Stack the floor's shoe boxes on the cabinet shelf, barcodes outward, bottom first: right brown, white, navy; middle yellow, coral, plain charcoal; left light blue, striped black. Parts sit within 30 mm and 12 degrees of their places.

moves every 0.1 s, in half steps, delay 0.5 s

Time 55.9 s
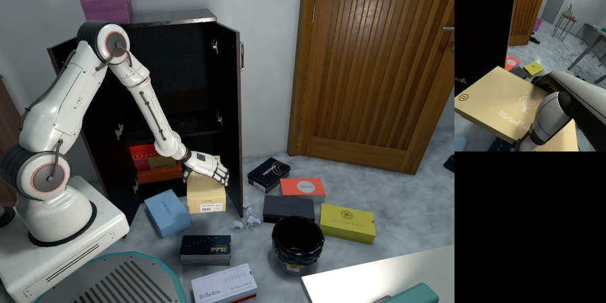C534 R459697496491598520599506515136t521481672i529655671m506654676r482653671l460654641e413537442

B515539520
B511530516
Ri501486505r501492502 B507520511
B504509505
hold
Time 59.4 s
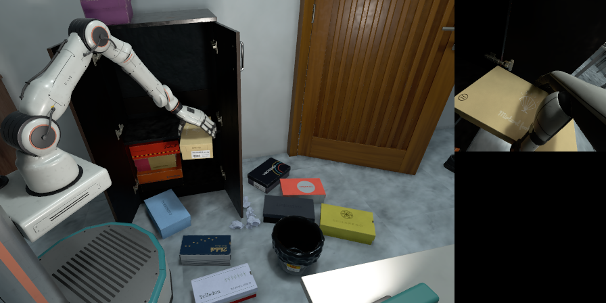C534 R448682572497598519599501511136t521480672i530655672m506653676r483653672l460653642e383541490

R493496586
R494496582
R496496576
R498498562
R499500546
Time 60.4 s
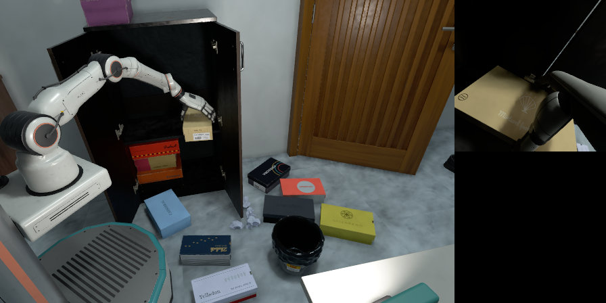C534 R444683616497598518599501511136t521480672i530655672m506653676r483653672l460653642e380573508

Rt501499500i500500499m500500499r500501500l501500500
Rt500499499i500501499m500501499r500501499l501501499
Rt500498499i500501499m500501499r500501499l500502499
Rt500498498i500502499m500502499r500502498l500503498
R501498498t499495497i500505497m500506496r500505496l500506496
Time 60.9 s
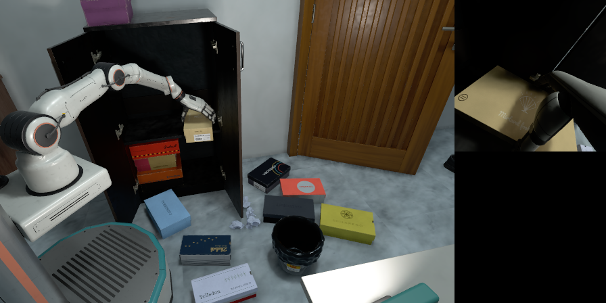C534 R444687620498598519599500511136t520480672i530656672m506654676r483653672l459655641e379582510

Rt498494497i500506497m500507495r500509494l500506495
Rt500496498i500504498r500507495l500504497
Ri500500501r500503498l500501499
Rm500503498l500499501
Rm499503498
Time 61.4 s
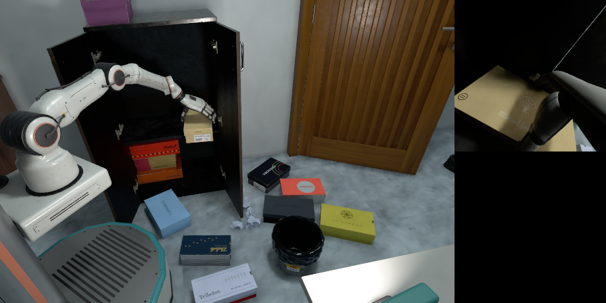C534 R444687619498598519599500511136t521476670i530658670m506657674r483656670l460657639e379582510

hold
Rm499504498
hold
R502496494m500505498
R501492484
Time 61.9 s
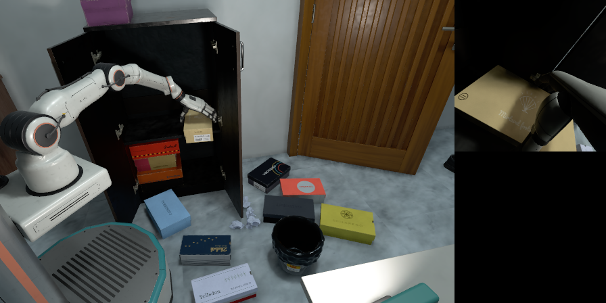C534 R444687620498598519599500511136t521471667i530662669m506661670r483664664l460661636e379582510

R502490473m500505499
R503490461
R502494452m500499501
R502494436t500499500m500497501
R503496421
R505496406
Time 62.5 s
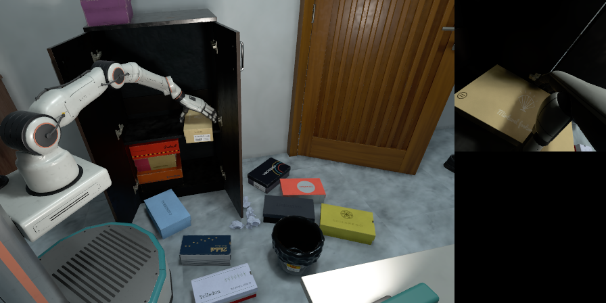C534 R444686618498598519599500511136t521471667i530662669m506664668r483664664l460661636e379580510

R506498395
R507498393
R506502402t500502501i500497502m500497502r500496502l500496503
R506520437501508504500t500508505i500491506m500491506r500491506l500491507
R506538473502514509500t501511507i500487508m500488508r500487508l500488508
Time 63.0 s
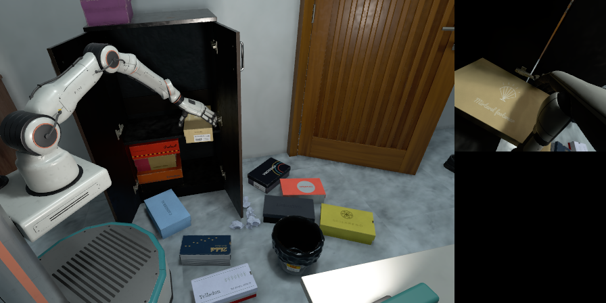C534 R445685601498598519599500511136t521470667i530662669m506663669r483664664l460661636e381563505

R506542493500516508500i500487507m500488506r500488505l500489507
R506530502500512506500t500509504i500486504m500487503r500487502l500491506
R501514502499506502500t500511503i500488501m500488500r500489500l500493504
Rt500513502i500493499m500490500r500494500l500494503
Ri500500498m500495500r500495500l500497502
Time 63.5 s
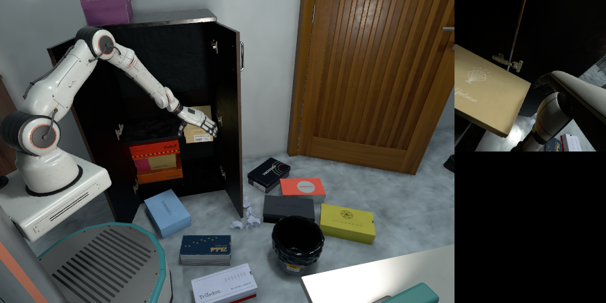C534 R447688579497598521600502508136t521475670i530656673m506657674r483657669l460654641e383549496

R501498498t500506500i500499499m500494500r500494500l500497501
Rt500505500i500494500m500495500r500494500l500496502
Rt500505500m500495500r500494500l500499501
Rt500505500i500496500m500497500l500498501
Ri500498500l500498501
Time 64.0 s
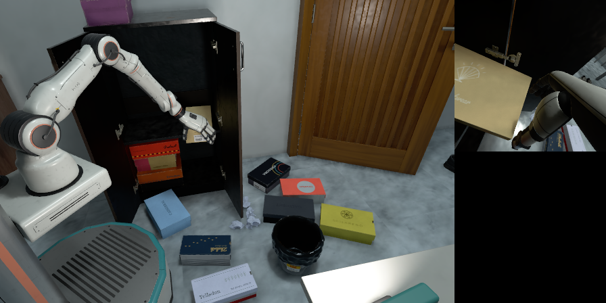C534 R448694579495598521600505500122t522493677i530636678m506638678r483640672l461637651e385554498

Rt500510501i500494501m500496500
R499498502t500501500i500500501m500499500
R499498510i500502500
R499498523
R503498530500498500500
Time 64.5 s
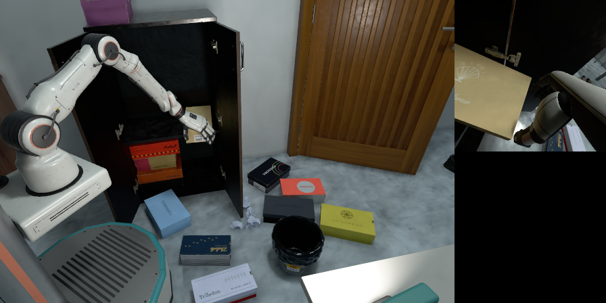C534 R448694579495598521600505500108t522502677i530631678m506631678r483631672l461633653e385554498

R507498533500496500500t500499500
R514498538500494500500
R518496545502494501500
R522498546502492501500
R523498549502492499500t501500500
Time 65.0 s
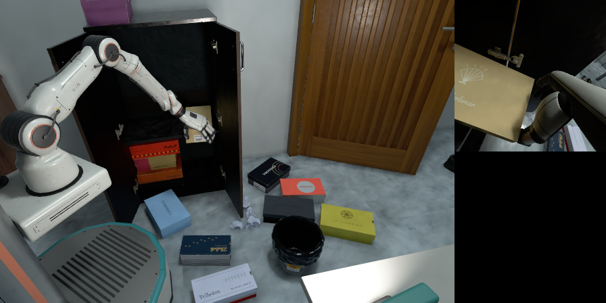C534 R448694582495598521600505501105t521503677i530630678m506630678r483631672l461633653e385556499

R523496549501492498500
R522496546500492500500
R519498547502494501500
R513498546502494499500
R504496543
